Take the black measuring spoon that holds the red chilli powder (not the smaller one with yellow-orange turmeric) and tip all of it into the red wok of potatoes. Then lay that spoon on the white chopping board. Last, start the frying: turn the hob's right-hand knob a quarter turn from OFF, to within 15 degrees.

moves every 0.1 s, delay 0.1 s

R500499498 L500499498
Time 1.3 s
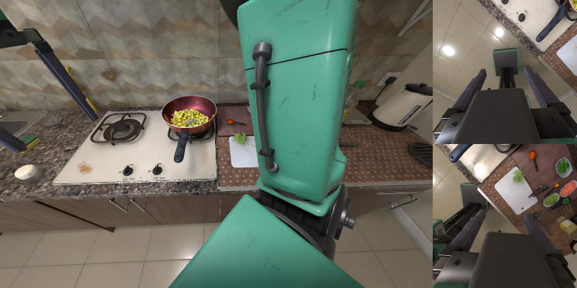C549 R531532353500600500568500573080e511495285 L439539289500600500568500573080e434501218

R500501498 L500501498
R500507498e500508501 L500507498e500508501
R500514498e500517501 L500515498e500517501
R500520498e500522501 L500521498e500522500
R500525499e498522500 L500525499e498522499
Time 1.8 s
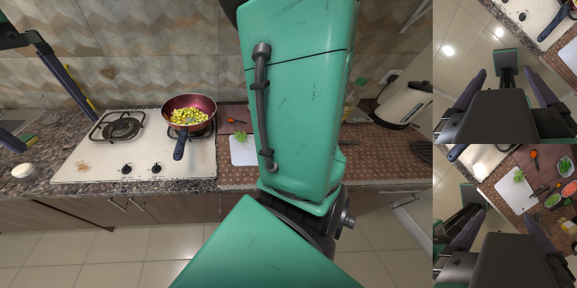C549 R531532353500600500568500573080e511494285 L439539289500600500568500573080e434500218

R500525499e498521499 L500525498e498522499
R500521498e499521500 L500522498e499521500
R500518497e500521500 L500519498e500521501
R500519498e500521501 L500519498e500521501
R500520498e499521501 L500520498e500521501
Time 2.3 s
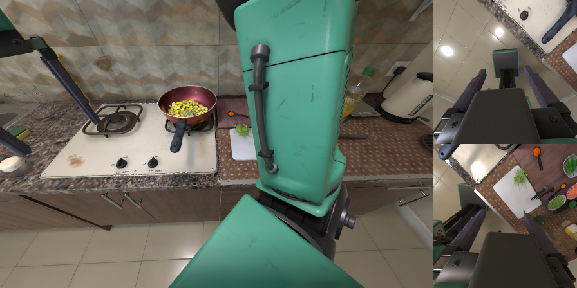C549 R531534353500600500568500573080e511494285 L439541289500600500568500573080e434500218

R500519499e500521501 L500520499e500521501
R500519498e500521501 L500519499e500521501
R500518498e501521501 L500517498e501521501
R500512498e502520502 L500513498e502520502
R501505498e502512502 Le502512502
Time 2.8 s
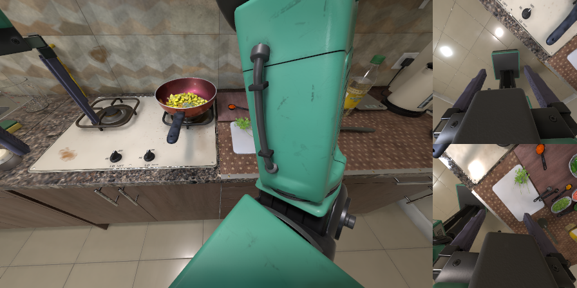C549 R531533353500600500568500573080e511494285 L439540289500600500568500573080e434500218

hold
L501499498
hold
hold
R499507508502497502497
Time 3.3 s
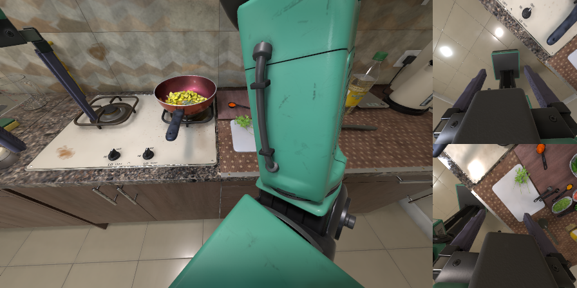C549 R531532353500600500568500573080e511495285 L439539289500600500568500573080e434501218

R498517520504493503490
R498527532506489505500
R498534540507487507493e506507523
R498538545508485508500
R498539546509485507493
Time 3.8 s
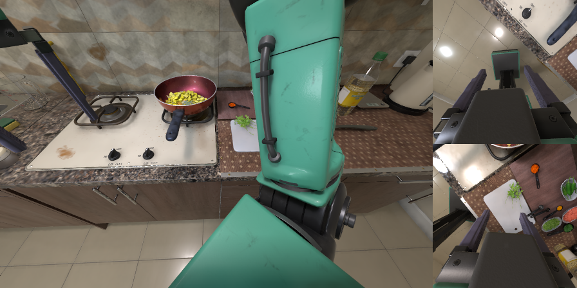C549 R530545368491599507555499584063e514497292 L439539289500600500568500573080e434501218

R497538546509485508500
R497538546509484508493
R497539546510484508500
R497538546510485508494
R497538545509485508500
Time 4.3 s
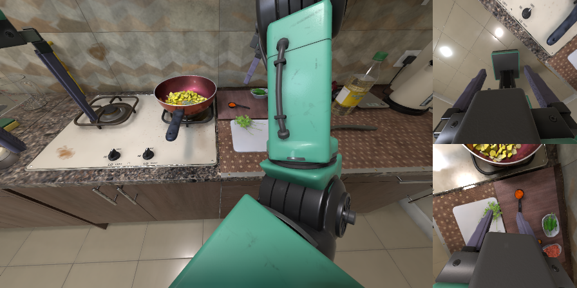C549 R529566393473595516529492595043e525506309 L439539289500600500568500573080e434501218

R497538543509486507497
R498539534508489506500
R499538522506492504500
R500532510
R500524502502499501500
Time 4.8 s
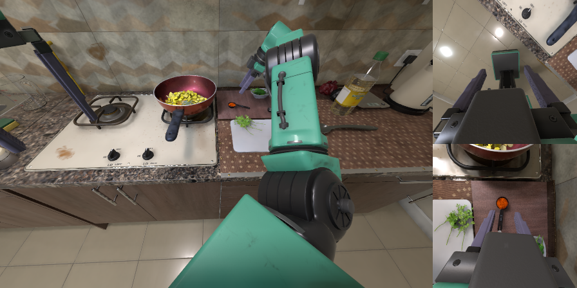C549 R527587411460590519510484598040e536529325 L439539289500600500568500573080e434501217

R500513499
R500504498
hold
hold
hold
hold
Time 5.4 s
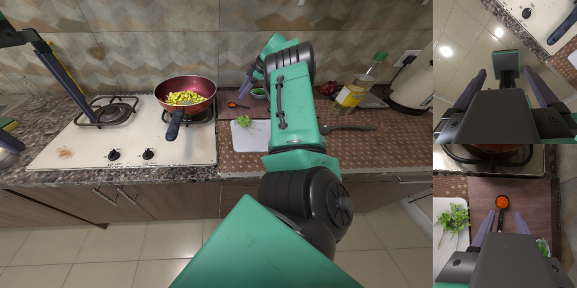C549 R527593411460589520510483598040e537531326 L439539289500600500568500573080e434501218

hold
R499497497
hold
R500498497
hold
hold
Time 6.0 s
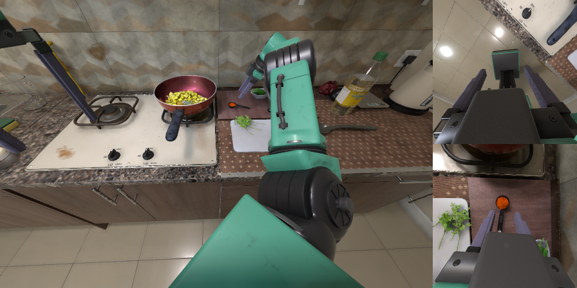C549 R527592411460589520510482598040e536531326 L439539289500600500568500573080e434501218

R500512499500500500493
R499525501
R499532501
R499532501500500500493
R500525499
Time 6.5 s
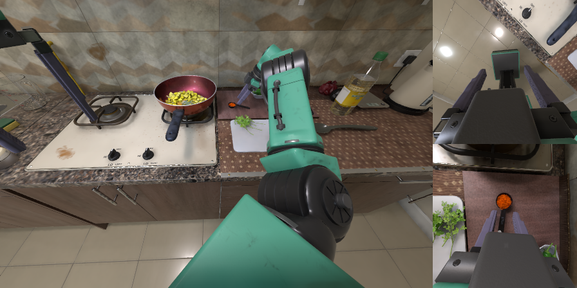C549 R527603412460589520510483598027e536535327 L439539289500600500568500573080e434501218

R500515499501500500493e496510502
R500506498
R500501497500500500493
hold
R500498498500500500495
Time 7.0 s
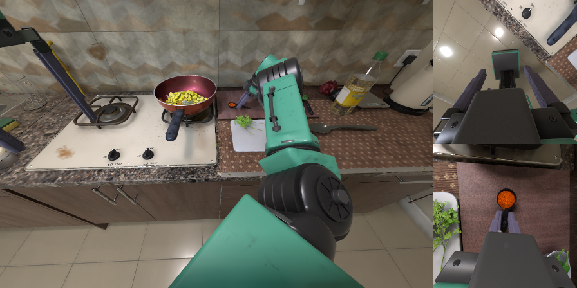C549 R527609412460589520510483598013e535540329 L439539289500600500568500573080e434501218

hold
R500497498501500500496
R500489498
R499478498500501500500
R498466497500504500500
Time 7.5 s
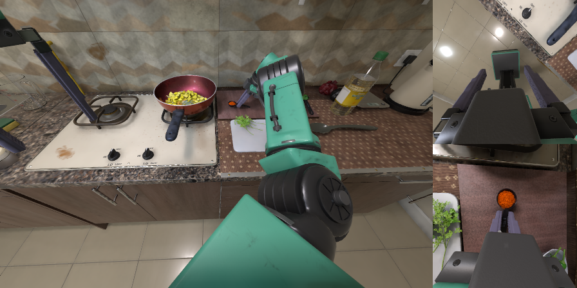C549 R527607412460589520510482598013e535538328 L439539289500600500568500573080e434501217

R496457497500508500500
R494453496500515500500
R493453495500522500500
R493455494500524500500
R494459494499521500500
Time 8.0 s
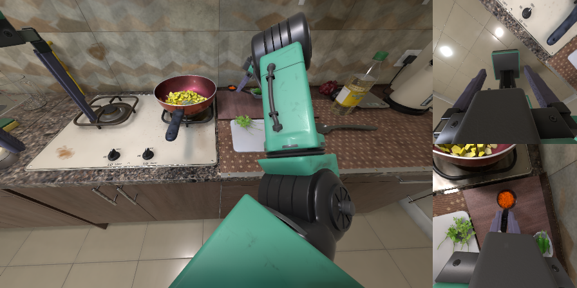C549 R524584411466589531536482592013e528521322 L439539289500600499568500573080e434501218

R496469496499516500500
R497479498500511500500
R499490498500506500500
hold
hold
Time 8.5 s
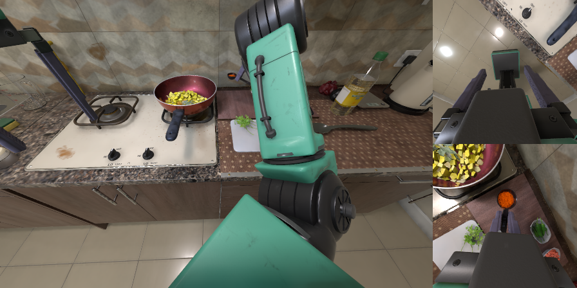C549 R523572410474589537555483582013e520513316 L439539289500600500568500573080e434501218

hold
hold
hold
R492499495499504502500
R483499492497508505500
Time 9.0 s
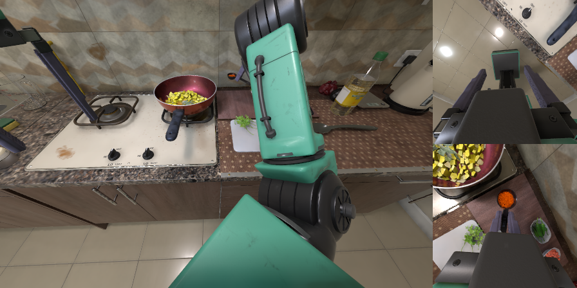C549 R522572410474589537556483581013e520513316 L439539289500600500568500573080e434501218

R471499487494514509500
R462500483492519512500
R455500480490523514500e478493485
R452500478489524515500
R450500478489525516500
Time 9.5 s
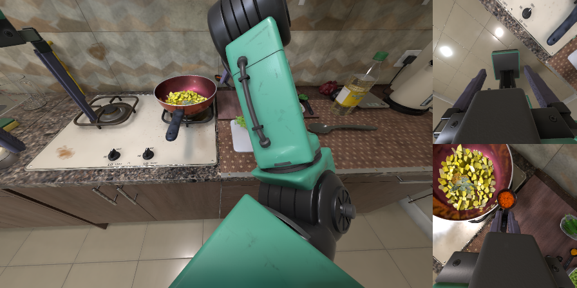C549 R504573403468588535580506559013e510510310 L439539289500600500568500573080e434501218

R450500479489526516500
R450500479489526516500
R450499479489525516500
R453499480489524518500e485499482
R458499483490521519500e491498486
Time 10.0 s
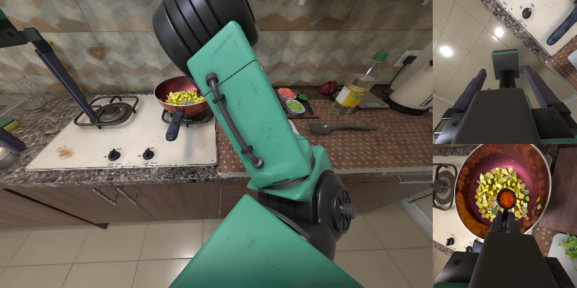C549 R477574392459584535591540512013e497509299 L439539289500600499568500573080e435501218

R470498491492513522500e503496498
R483498499495505524500
R492497504497501526500
R495497505498500526500e518503520
R496495503498500524500e512507519
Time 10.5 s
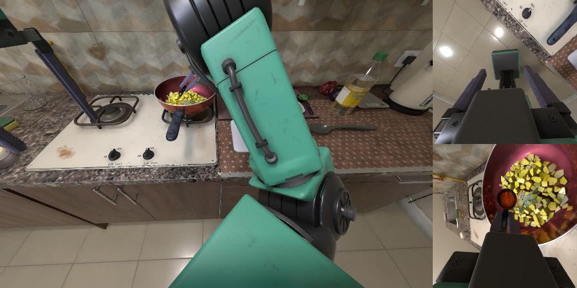C549 R465573390432565533567574492013e500507299 L439539289500600500568500573080e434501218

R498493501499500522500e513506517
R499491500499500522500e513506517
R501490500498500522500e508510516
R503490500498500521500e509511516
R503489500499500521500
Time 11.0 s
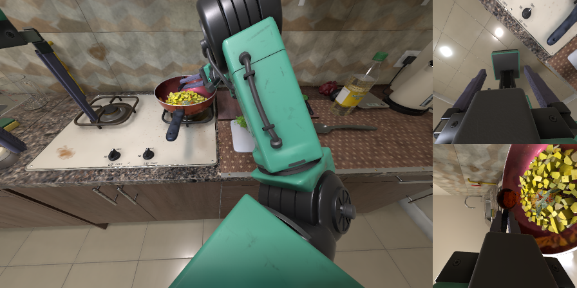C549 R464570392411533532531594488013e506510308 L439539289500600500568500573080e434501218

R504485500499500521500
R507482499498500521500
R509480498498500522500
R511480498498500522500
R513479498499500521500e515510511
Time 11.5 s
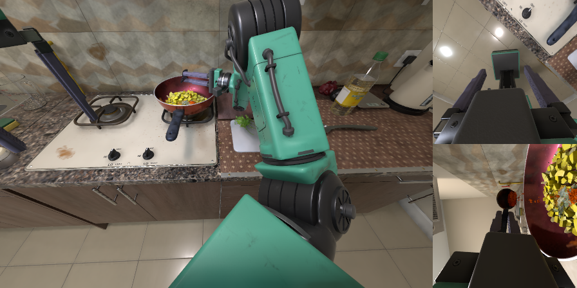C549 R468561392405497532492599485013e516514315 L439539289500600500568500573080e434501218

R514479498499500521500e502513510
R514481498498500521500e488517509
R512482498498500520500e480520508
R510484499499500517500e481518506
R508488499500500512500e486514504
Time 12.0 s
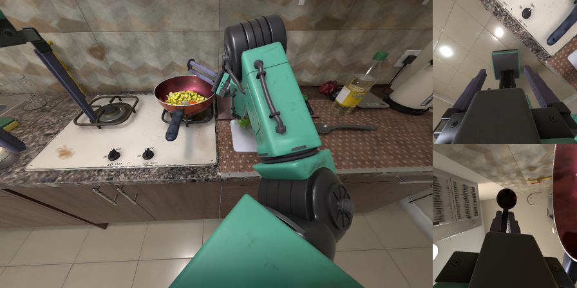C549 R475551392413464533457588482013e515521320 L439539289500600500568500573080e434501218

R505493498500500507500e492509502
hold
hold
hold
hold
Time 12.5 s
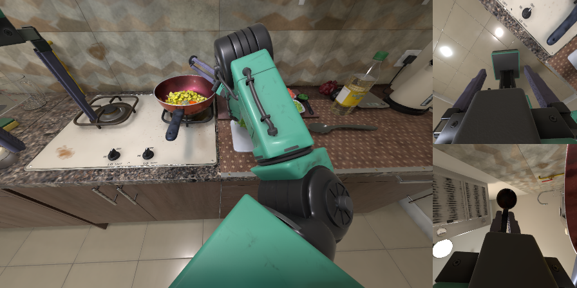C549 R477549392416456533449584481013e511524320 L439539289500600500568500573080e434501218

hold
hold
hold
hold
hold
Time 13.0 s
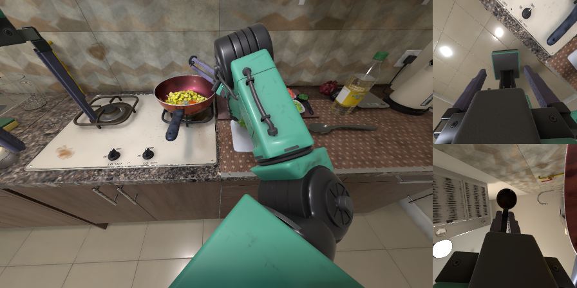C549 R477549392416457533449584481013e511524320 L439539289500600500568500573080e434501218

hold
hold
hold
hold
hold
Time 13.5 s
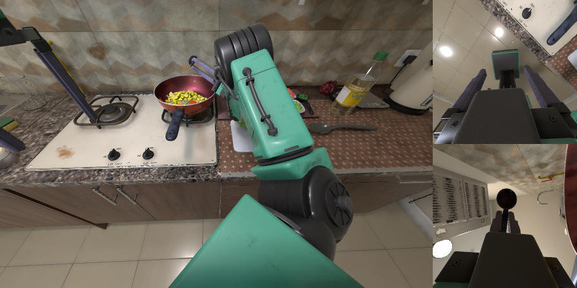C549 R477549392416457533449584481013e511524320 L439539289500600500568500573080e434501218

hold
hold
hold
hold
hold
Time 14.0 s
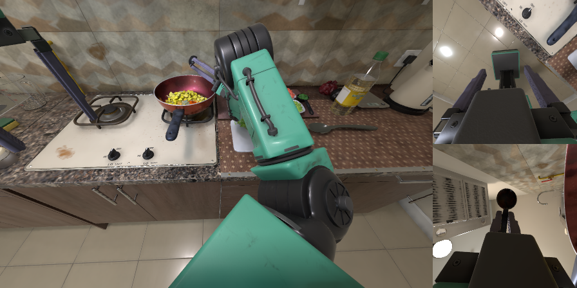C549 R477549392416457533449584481013e511524320 L439539289500600500568500573080e434501218

hold
hold
hold
hold
hold
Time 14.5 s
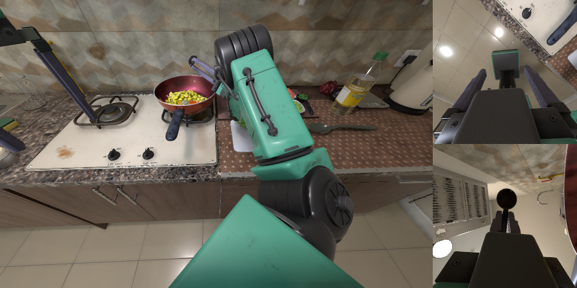C549 R477549392416457533449584481013e511524320 L439539289500600500568500573080e434501218

hold
hold
hold
hold
hold
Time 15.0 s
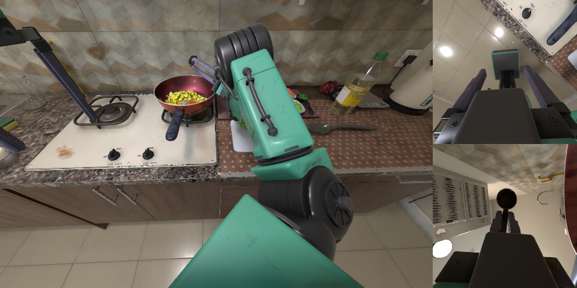C549 R477549392416457533449584481013e511524320 L439539289500600500568500573080e434501218

hold
hold
hold
hold
hold
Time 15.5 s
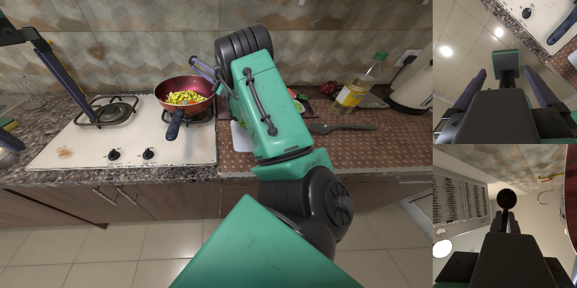C549 R477549392416457533449584481013e511524320 L439539289500600500568500573080e434501218

hold
hold
hold
hold
hold
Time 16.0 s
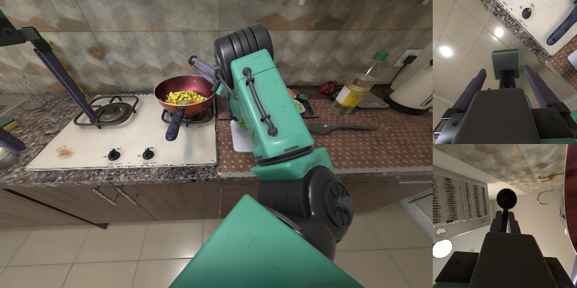C549 R477549392416457533449584481013e511524320 L439539289500600500568500573080e434501218

hold
hold
hold
hold
hold
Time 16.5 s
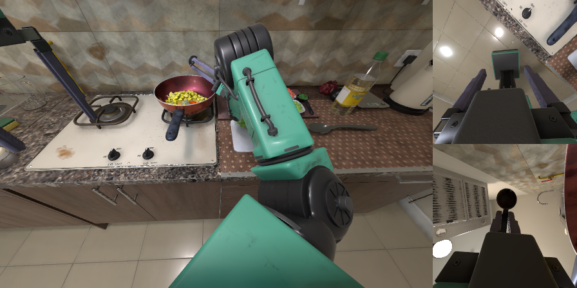C549 R477549392416457533449584481013e511524320 L439539289500600500568500573080e434501218

hold
hold
hold
hold
hold
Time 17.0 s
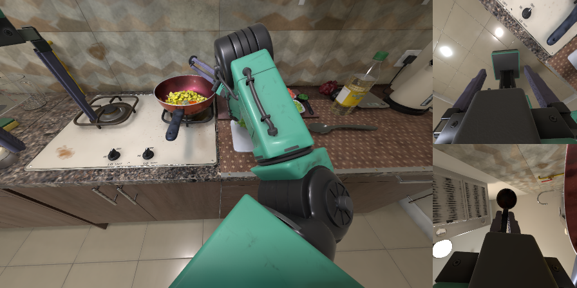C549 R477549392416457533449584481013e511524320 L439539289500600500568500573080e434501218

hold
hold
hold
hold
hold
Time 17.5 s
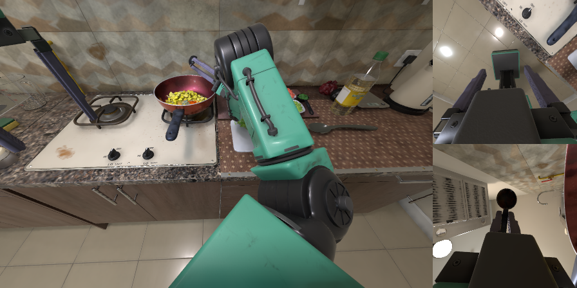C549 R477549392416457533449584481013e511524320 L439539289500600500568500573080e434501218

hold
hold
hold
hold
hold
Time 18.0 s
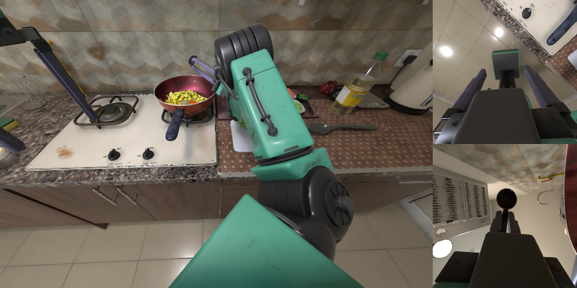C549 R477549392416457533449584481013e511524320 L439539289500600500568500573080e434501218

hold
hold
hold
hold
hold
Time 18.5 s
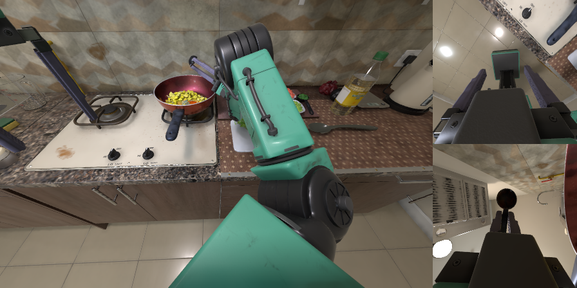C549 R477549392416457533449584481013e511524320 L439539289500600500568500573080e434501218

hold
hold
hold
hold
hold
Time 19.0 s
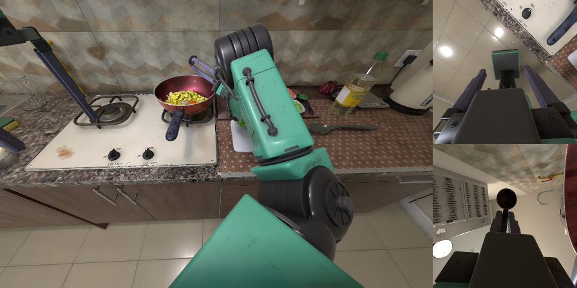C549 R477549392416457533449584481013e511524320 L439539289500600500568500573080e434501218

hold
hold
hold
hold
hold
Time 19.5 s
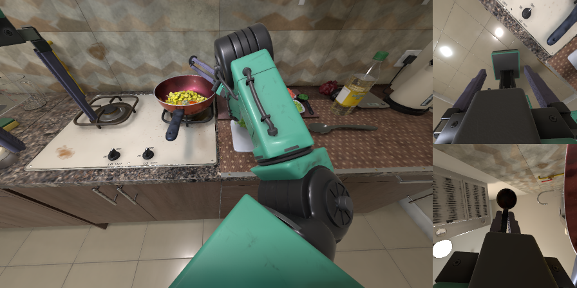C549 R477549392416457533449584481013e511524320 L439539289500600500568500573080e434501218

hold
hold
hold
hold
hold
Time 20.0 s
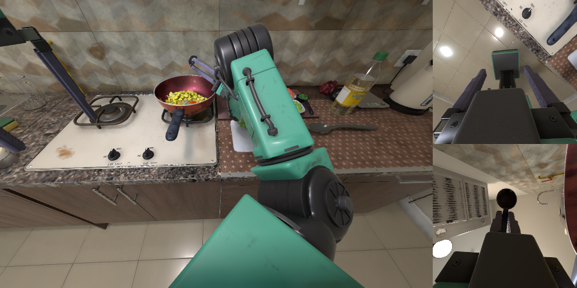C549 R477549392416457533449584481013e511524320 L439539289500600500568500573080e434501218

hold
hold
hold
hold
hold
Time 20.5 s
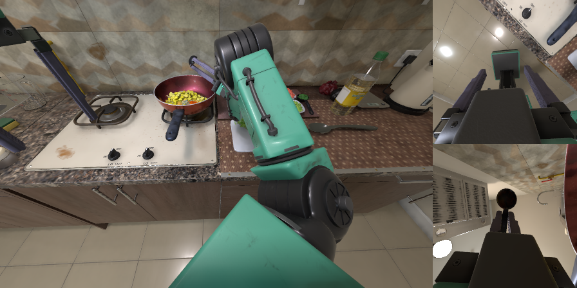C549 R477549392416457533449584481013e511524320 L439539289500600500568500573080e434501218

hold
hold
hold
hold
hold
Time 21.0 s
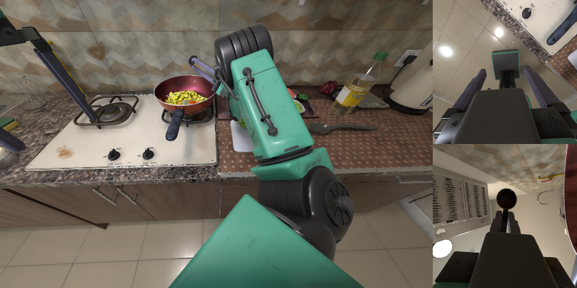C549 R477549392416457533449584481013e511524320 L439539289500600500568500573080e434501218

hold
hold
hold
hold
hold
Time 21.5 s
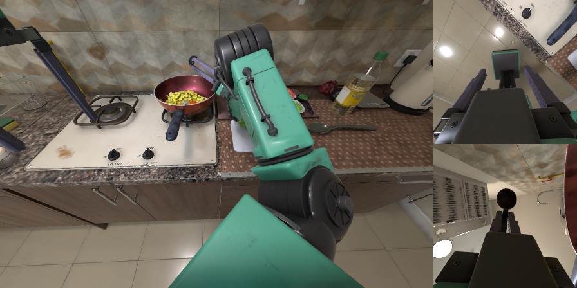C549 R477549392416457533449584481013e511524320 L439539289500600500568500573080e434501218

hold
hold
hold
R500500498501500495500e503496499
R500501497501500489500e505490497
